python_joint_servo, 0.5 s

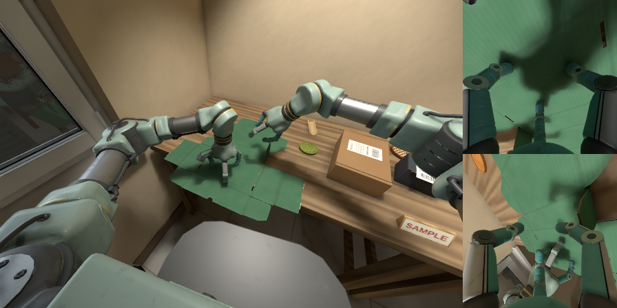R joints 96 18 -94 80 -95 60 22, 613 63 124, 23 57 -79, -87 -23 -43, 59, tips 0 -38 146, 33 19 147, -32 18 147. L joints 76 36 -75 106 -141 122 107, 479 163 17, 0 -1 -100, 16 99 -1, 96, tips 0 56 146, 48 -28 146, -48 -28 146. Torso joints 256. Base. Camera 102 25 495, 68 20 -70, 29 -96 0
right.servo_j([1.670, 0.317, -1.638, 1.390, -1.660, 1.042, 0.379])
right.gripper.move(0.059)
right.move_thumb(0.000, -0.038, 0.146)
right.move_index(0.033, 0.019, 0.147)
right.move_middle(-0.032, 0.018, 0.147)
left.servo_j([1.334, 0.631, -1.316, 1.852, -2.456, 2.132, 1.862])
left.gripper.move(0.096)
left.move_thumb(0.000, 0.056, 0.146)
left.move_index(0.048, -0.028, 0.146)
left.move_middle(-0.048, -0.028, 0.146)
torso.move(0.256)
base.move(0.000, 0.000, 0.000)

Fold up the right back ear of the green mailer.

right.servo_j([1.282, 0.439, -1.364, 1.301, -1.449, 0.722, -0.029])
right.move_index(0.032, 0.018, 0.147)
left.servo_j([1.330, 0.626, -1.330, 1.840, -2.460, 2.134, 1.857])
left.gripper.move(0.100)
left.move_thumb(0.000, 0.057, 0.147)
left.move_index(0.050, -0.029, 0.147)
left.move_middle(-0.052, -0.029, 0.147)
